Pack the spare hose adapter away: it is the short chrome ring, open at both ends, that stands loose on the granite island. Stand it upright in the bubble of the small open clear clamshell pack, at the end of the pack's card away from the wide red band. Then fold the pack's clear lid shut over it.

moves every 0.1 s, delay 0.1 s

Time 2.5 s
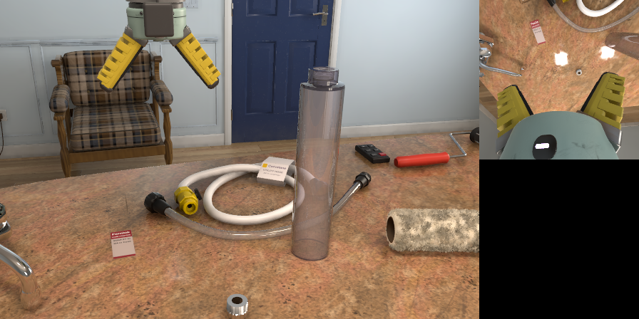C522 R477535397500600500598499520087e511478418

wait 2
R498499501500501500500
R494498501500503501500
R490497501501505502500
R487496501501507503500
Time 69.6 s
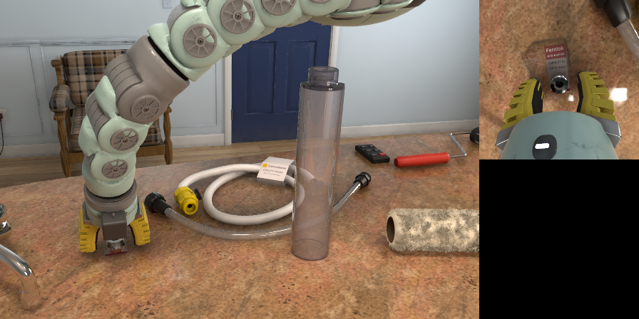C522 R455596405488592537596500529047e489516386

hold
hold
hold
hold
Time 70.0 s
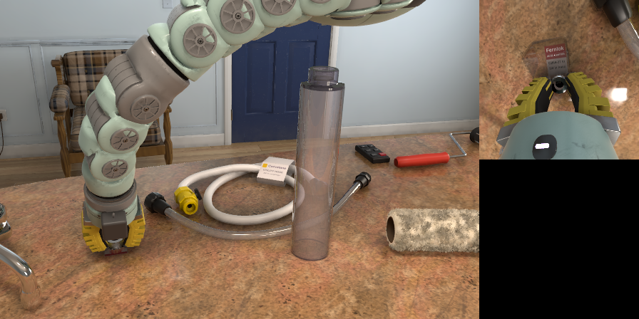C522 R455596405488592537596500529020e489516386

hold
hold
R500499500500500500495
R499498500
R499498500
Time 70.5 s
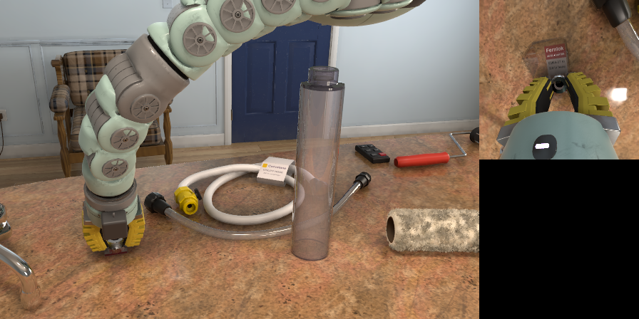C522 R455595405488592537596500529019e489516385

hold
hold
R500500500
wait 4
R500501500
R500502500
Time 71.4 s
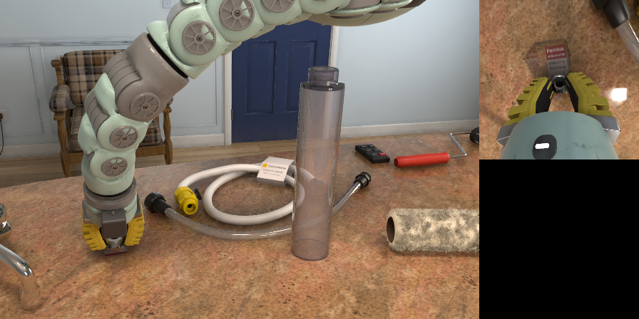C522 R455595405488592537596500529019e489516386

R500502500
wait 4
R500501500500500500540
hold
hold
hold
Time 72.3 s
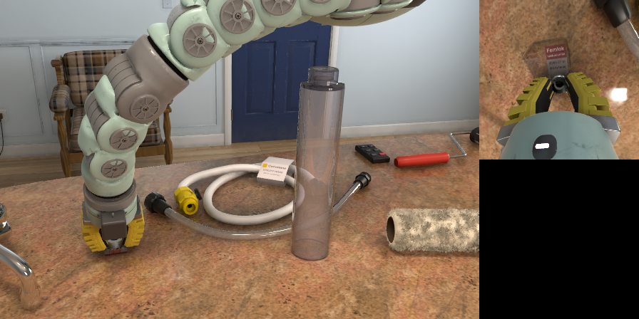C522 R455596405488592537596500529019e489516386

hold
hold
hold
hold
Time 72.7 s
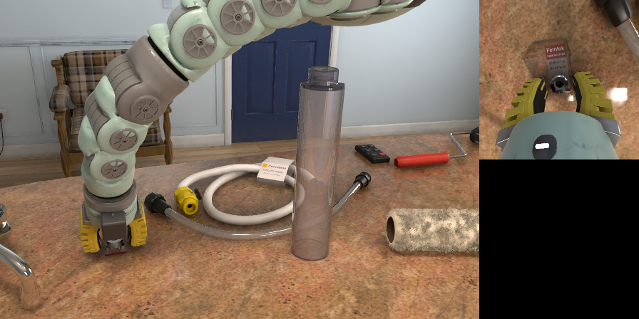C522 R455596405488592537596500529044e489517386

hold
hold
hold
hold
R502484495500500500460
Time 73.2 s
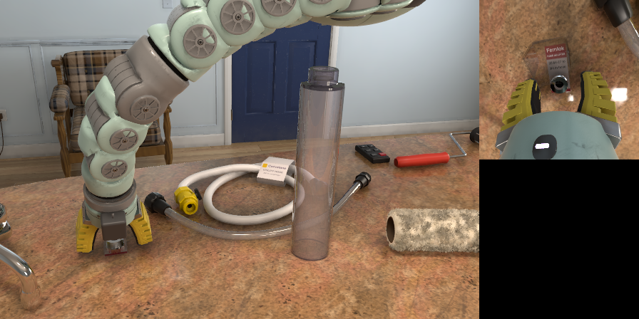C522 R455596405488592537596500529058e489516386

R503470489499500500460
R501467485496499499460
R498473493493500497500
R494475504490500496460e492475519
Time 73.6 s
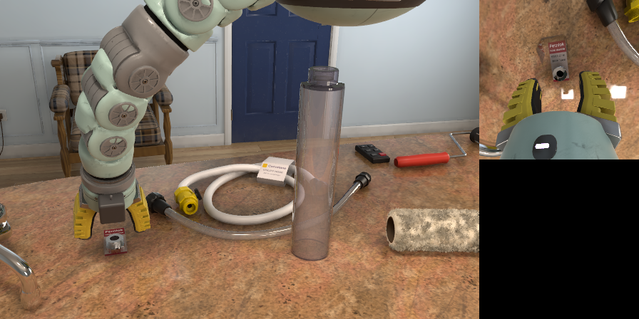C522 R456587401488593535595501530052e489506384

R490474513488501496460e493477527
R490479522488501495464e492484532
R490486530487501496500e491491538
R493494533487500496500e491498540
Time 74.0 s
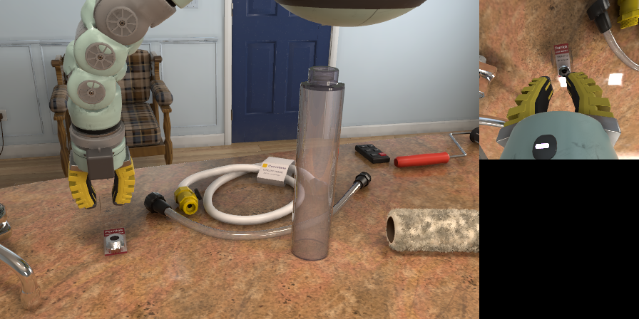C522 R452576406494598520596500529019e486496394

R494498534488500496500
R496502530491500497500
R499505525494500498500
R500509514497500499500
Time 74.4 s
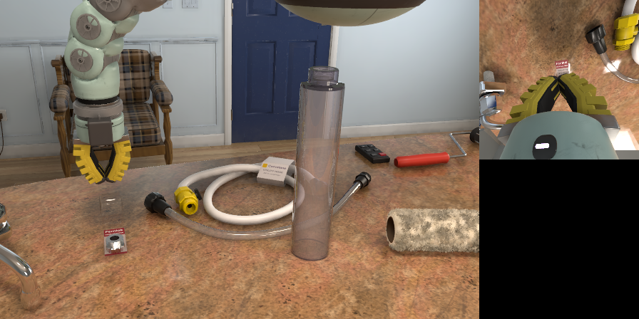C522 R450575419499600503596500528000e482496410

R499512504
R501510494
R503506489
R503504487
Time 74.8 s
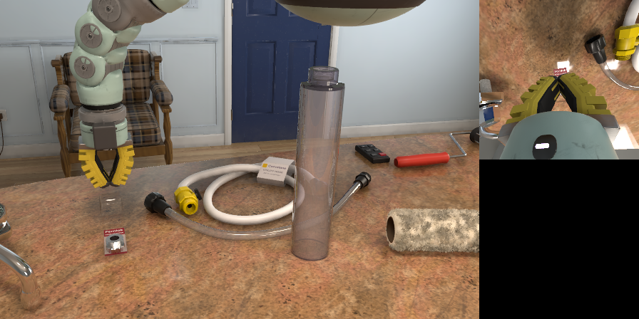C522 R450579422500600500596500528000e481500413

R503505489
R504506490
R504508489
R503509488
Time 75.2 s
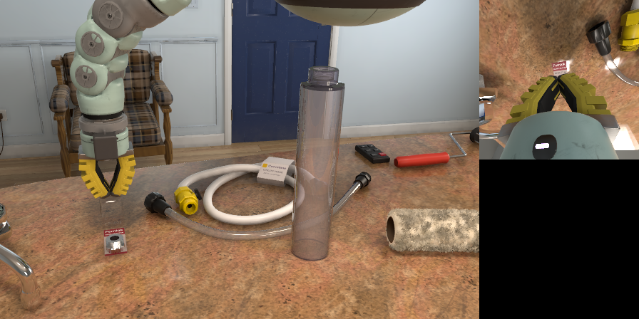C522 R452581417500600501596500528000e482501410

R503511488
R503511489499500500500
R503511492
R502507496
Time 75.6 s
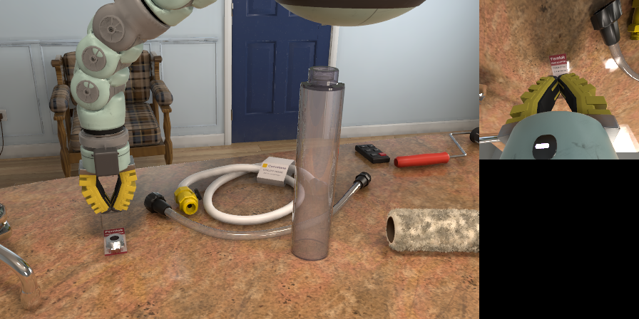C522 R453586412500600500596500528000e482504407

R501503498
hold
hold
hold
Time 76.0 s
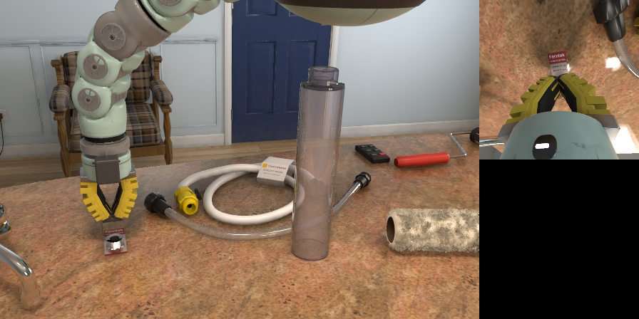C522 R453588411500600500596500528000e482505406

R501502499
R501504498
R501505497
R500505497
R500504497
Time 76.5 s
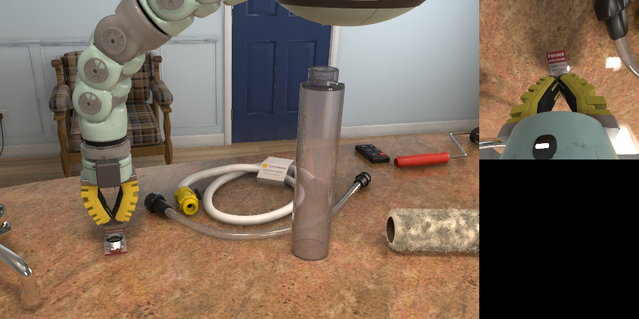C522 R454589410500600500596500528000e482507406

R500504499
R500505500
R500506500
R500505500
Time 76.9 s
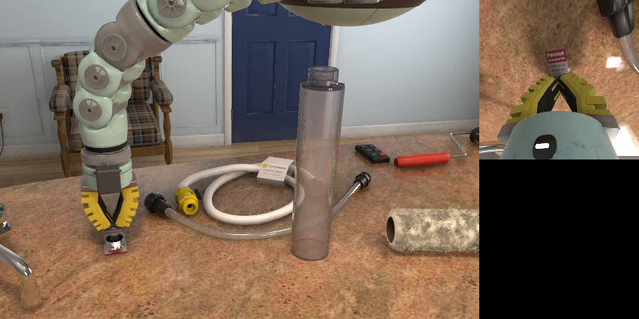C522 R454591410500600500596500528000e483509405

R500507500
R500508500
R500509500
hold
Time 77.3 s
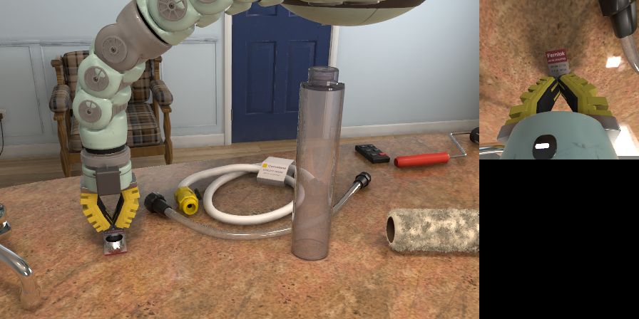C522 R454591409500600499596500528000e483509405

R500500501
hold
hold
R501502500
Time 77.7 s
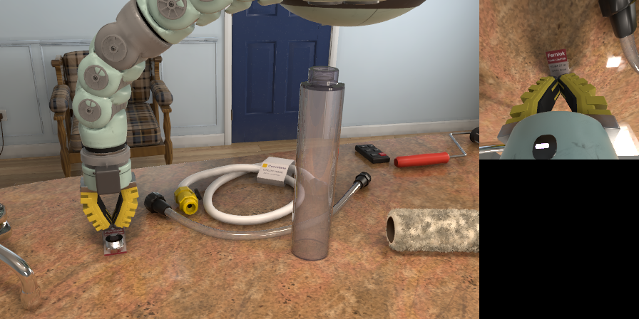C522 R453591410500600499596500528000e483509405

hold
hold
R501499499500499500540
R502497497500499500540
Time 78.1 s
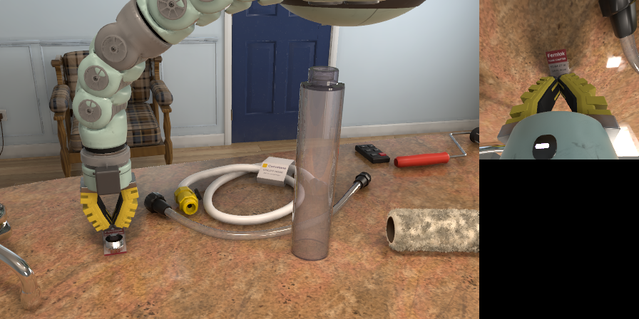C522 R454591409500600500596500528000e483509405

R504497489500500500540
R505498483500500500540
R504499487500500500540
R502500495500500500540
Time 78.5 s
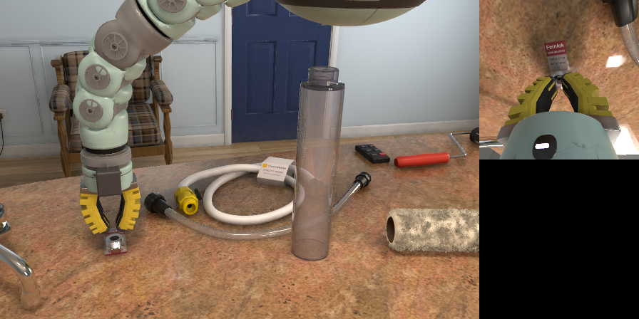C522 R455590406500600500596500528014e483507402

R500500500500500500533
hold
hold
hold
